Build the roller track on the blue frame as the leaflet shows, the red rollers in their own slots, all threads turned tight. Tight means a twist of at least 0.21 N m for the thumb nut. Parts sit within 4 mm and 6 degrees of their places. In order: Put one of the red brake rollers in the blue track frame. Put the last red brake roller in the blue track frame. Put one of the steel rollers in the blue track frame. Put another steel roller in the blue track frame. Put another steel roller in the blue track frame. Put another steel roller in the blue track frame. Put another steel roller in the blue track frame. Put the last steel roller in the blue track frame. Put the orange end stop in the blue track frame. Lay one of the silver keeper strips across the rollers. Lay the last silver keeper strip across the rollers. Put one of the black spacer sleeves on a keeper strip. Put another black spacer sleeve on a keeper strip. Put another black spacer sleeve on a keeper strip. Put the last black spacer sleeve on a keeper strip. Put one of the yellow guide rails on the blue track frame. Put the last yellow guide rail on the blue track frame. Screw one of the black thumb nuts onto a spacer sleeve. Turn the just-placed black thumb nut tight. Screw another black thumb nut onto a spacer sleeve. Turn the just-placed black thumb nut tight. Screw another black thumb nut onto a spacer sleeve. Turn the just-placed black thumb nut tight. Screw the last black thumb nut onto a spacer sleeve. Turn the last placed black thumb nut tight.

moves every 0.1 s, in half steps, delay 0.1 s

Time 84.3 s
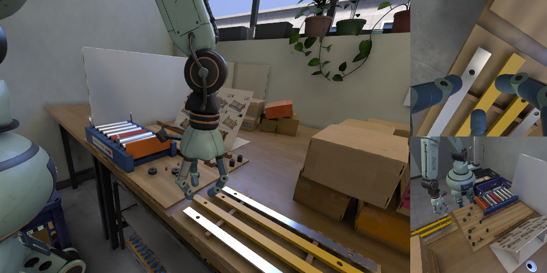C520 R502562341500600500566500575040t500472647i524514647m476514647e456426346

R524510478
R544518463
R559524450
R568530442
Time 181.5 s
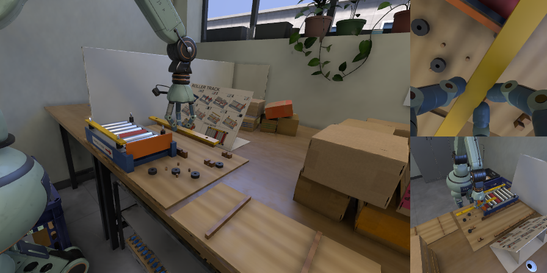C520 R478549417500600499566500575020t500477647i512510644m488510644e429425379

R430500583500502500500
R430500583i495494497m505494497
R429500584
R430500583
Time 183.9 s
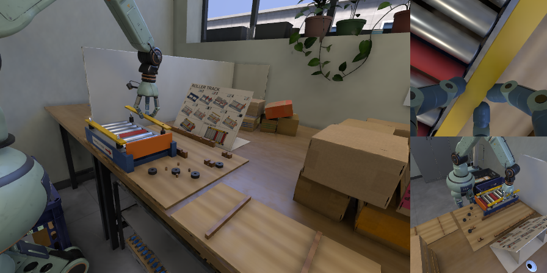C520 R437553460490600500567506574020t500477647i511510644m489510644e418434399

R496504499
R500504497
R502502497502500501500
R505502497
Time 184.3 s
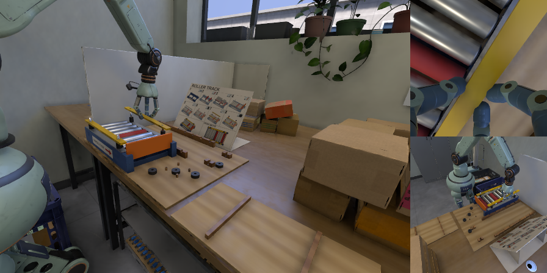C520 R437553460490599501567506574019t500477647i511510644m489510644e418434399

R503502500
R499502502
hold
hold
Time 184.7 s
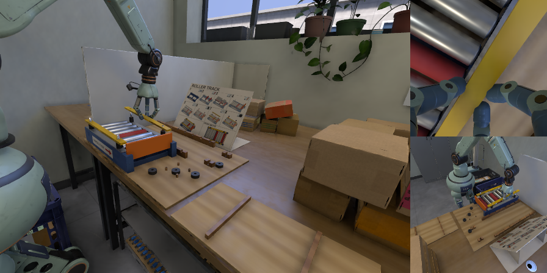C520 R437554460490599501567506574019t500477647i511510644m489510644e418434399

R500500500
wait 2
R499502502498502499500
R498504503497502498500
R498506503497500498500
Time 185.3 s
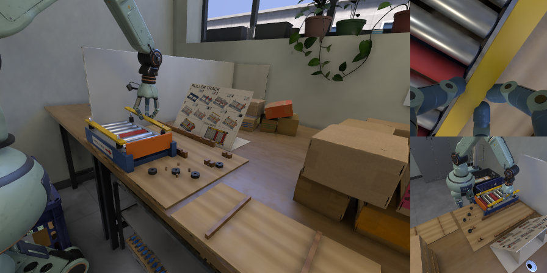C520 R437554460490600501567506574019t500477647i511510644m489510644e418434400

R499506502497500495500
R500504503
R500502503497502498500
R499502502497500498500
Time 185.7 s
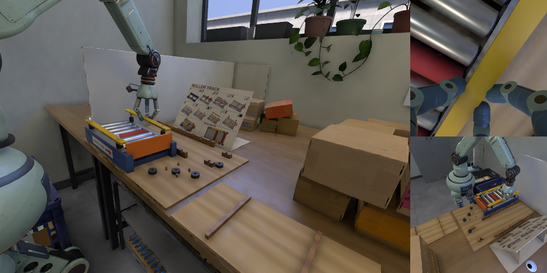C520 R437555460493600498568506573019t500477647i510510644m489510644e417436401

R498502499498498496500
R501502496
R504502495498500499500
R502502501
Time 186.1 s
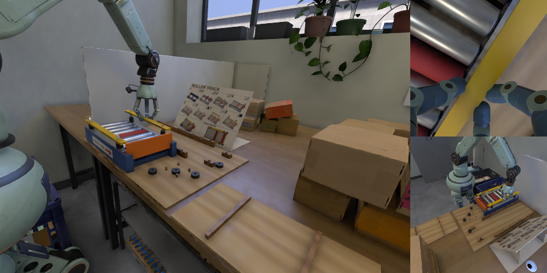C520 R437556460495600496567506574019t500477647i510510644m489510644e417436402

R498504506498502499500
R499504502
R502502497500500500500
R502500497
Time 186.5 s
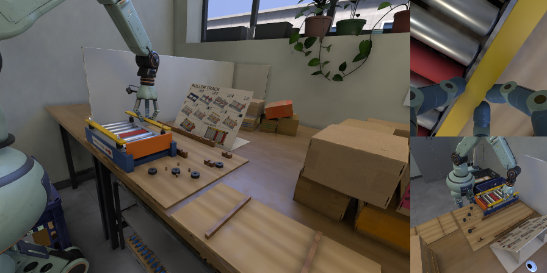C520 R437557460496600495568506573019t500477647i510510644m489510644e417437402

R501500498
hold
hold
R499504502
R495510503
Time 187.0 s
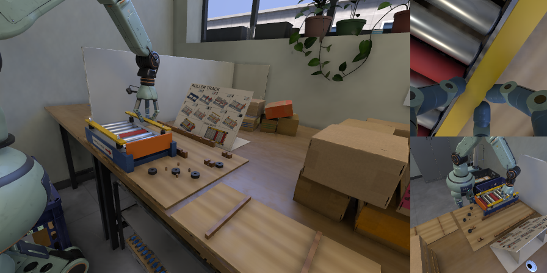C520 R437557460495600496568506573019t500477647i510510644m489510644e417437402

R499508502
R505504497
R502502497
R496504499
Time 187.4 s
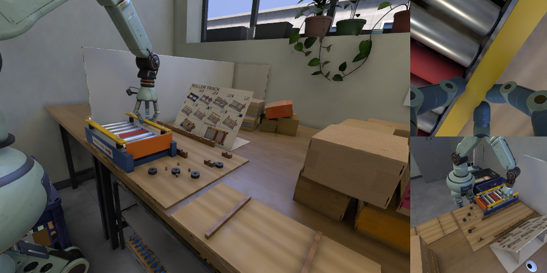C520 R437558460495600496568506573019t500477647i510510644m490510644e417437403

R497504500
R502502504500498500500
R503502500
R501504496
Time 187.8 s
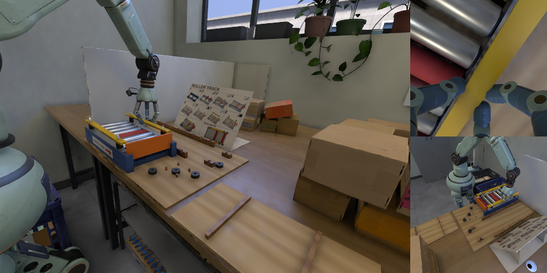C520 R437559460495600496567506574019t500477647i510510644m490510644e417438403

R498504499
R496502505
R498502503
R501502498
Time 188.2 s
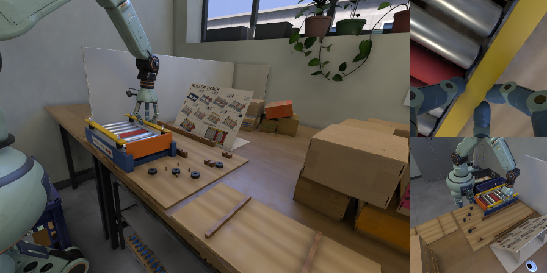C520 R437560460495600496567506574018t500477647i510510644m490510644e417438404

Rt500507497i501497499m499497499
Rt500501499i508501502m492501502
Rt500496500i513504503m488503503
Rt500495500i513504503m487503503
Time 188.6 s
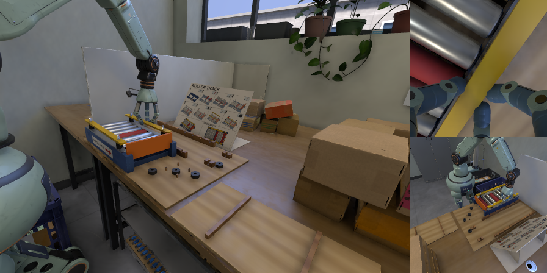C520 R437560460495600496567506574023t500476647i513512644m487512644e417438404

Ri511502502m489503502
Ri505501501m495501501
Ri501500500m499500500
hold
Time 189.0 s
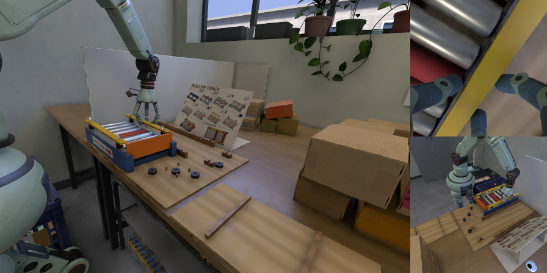C520 R437560460495600496567506574040t500472647i525514647m475514647e417438404

hold
R501484498
R503466492t500501500
R509452472
R518450448500498500500t500499500m500501500
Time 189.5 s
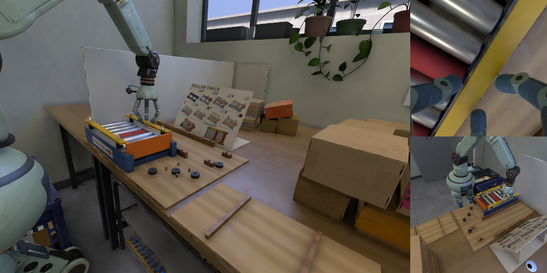C520 R438554458496600496567506574040t500473647i525514647m476514647e417434400

R529468424500488500500t500499500
R533490409500476500500
R535498400502468501500
R536498399502462501500
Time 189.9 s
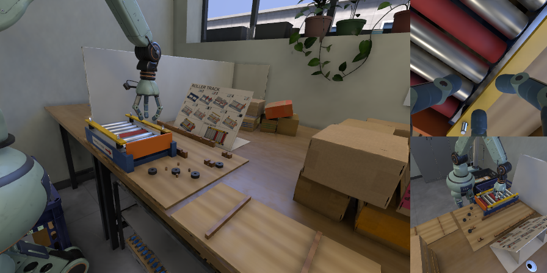C520 R445550439496600497555505583041t500472647i524514647m476515647e418425388

R536498399502456501500
R535500400503452500500
R535500403503448500500
R535500400501446498500
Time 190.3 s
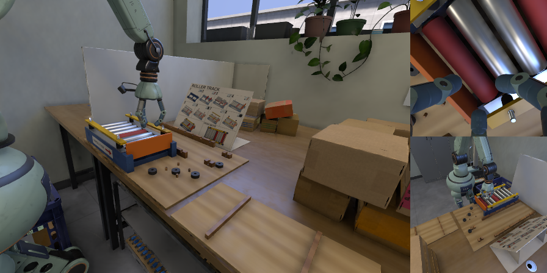C520 R452549417497600498522502597041t500472647i524514647m476515647e419419377

R535502400501448498500
R535506403501448498500
R532524413500448500500
R527546427500450500500
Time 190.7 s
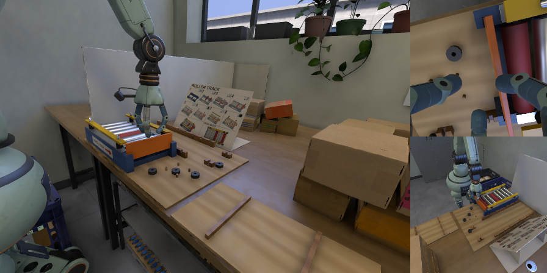C520 R460552396499600499483501599041t500472647i524514647m476515647e422417369

R516564454501454498500
R507572478501458498500
R503560492501464498500
R501542498501470498500
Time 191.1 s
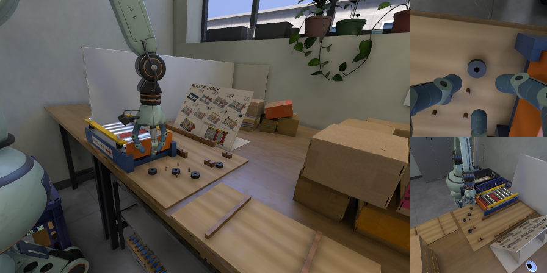C520 R462566389499600500453500588041t500472647i524514647m476515647e432423372

R500520500500482497500
hold
R500500500500500500500
hold
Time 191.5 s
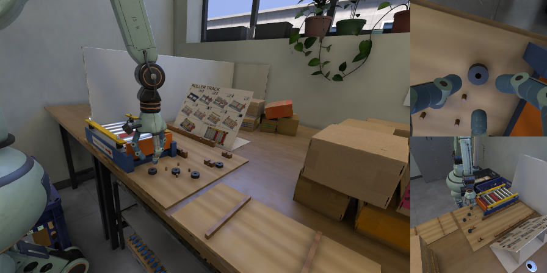C520 R462568389500600500446500584041t500472647i524514647m476515647e434425374

R500500500
R500502500
R500514500
R500528500
R500538497
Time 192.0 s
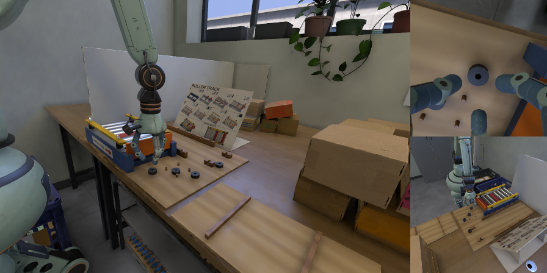C520 R462570389500600500446500584041t500472647i524514647m476515647e436427375

R500542497
R501538498
R500530500t500506500i496497500m504497500
R500516500
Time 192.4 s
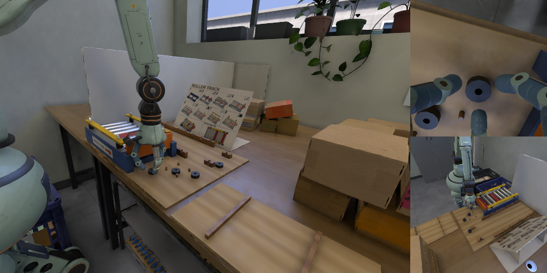C520 R462579389500600500446500584040t500472647i524514647m476515647e441433378

Rt500506500i496497500m504497500
R500500500500502500500t500506500i495498500m505497500
Ri495498500
Rt500503499i497499499m503498499
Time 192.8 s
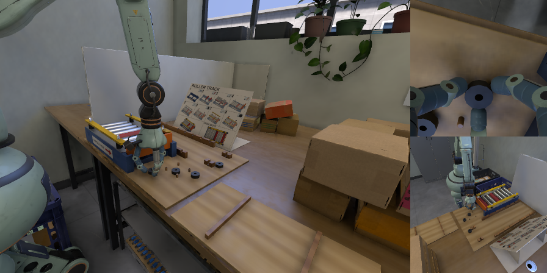C520 R462580389500600500447500585027t500480647i519511647m481511647e442434379

Rt500506497i493496496m507496496
R500498500t500509496i489493494m512493494
R500484500t500509496i489493494
R500464500t500510496i488493495m513493494
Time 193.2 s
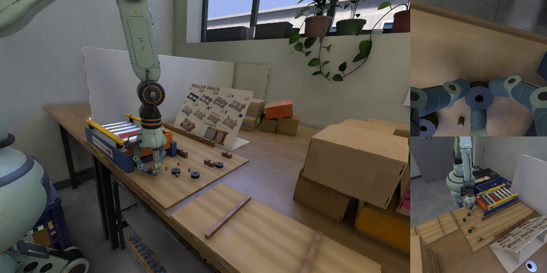C520 R462580389500600500447500585024t500481646i518510646m482510646e441433378

R500438500i488493494
R499418502500496500500
R493404505500484500500
R483402509500470500500
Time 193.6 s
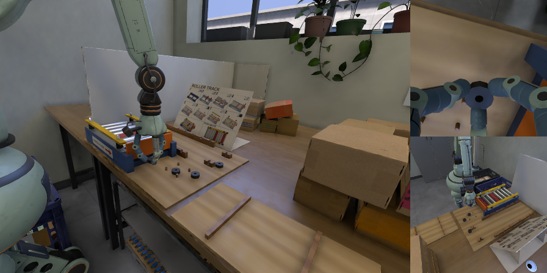C520 R462565389500600500445500583023t500482646i517510646m482510646e429421371

R462416523500460500500
R439438539499452502500
R423466549499446502500
R416486556500440503500
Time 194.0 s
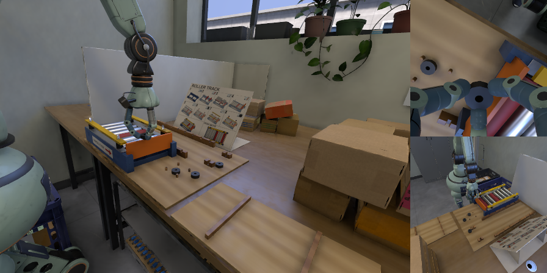C520 R452548395501600500421501562023t500482646i517510646m482510646e414412365

R412498558500438503500
R409502558500434503500
R409502558502430501500
R409500558502428501500
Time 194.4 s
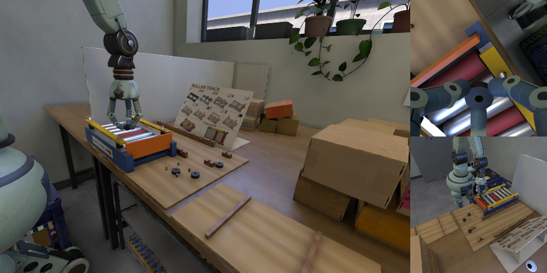C520 R433547408501600499402501519023t500482646i517510646m482510646e408412369

R409500558500428503500
R409502558500426503500t500509495i488494494m513492493
R409504558500426503500
R409502558500428503500
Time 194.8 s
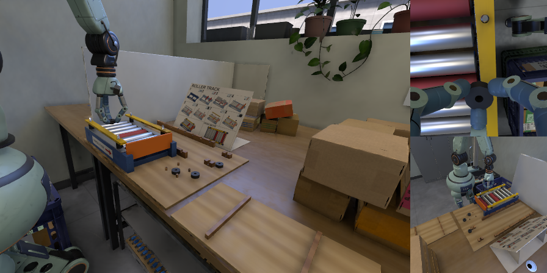C520 R413547420501600499407501464023t500482646i517510646m482510646e402413374

R410502559500430503500
R409502558502432504500
R409502558500436503500
R409502558500438503500
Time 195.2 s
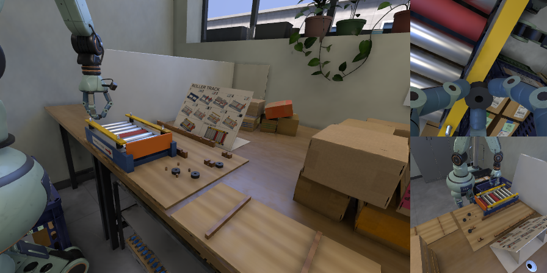C520 R394547433501600500436500423023t500482646i517510646m482510646e396416382

R414504555500442503500
R425504548500448503500
R447508535500456503500
R468512521502464501500
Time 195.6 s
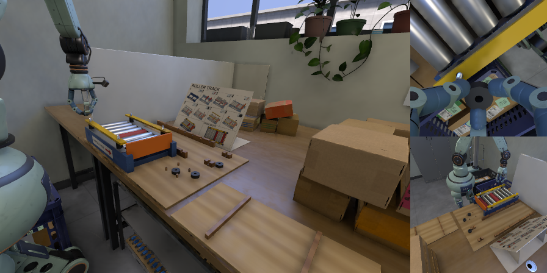C520 R376548444501600499473499404023t500482646i517510646m482510646e389420390

R487508507502478501500
hold
R500500500
hold
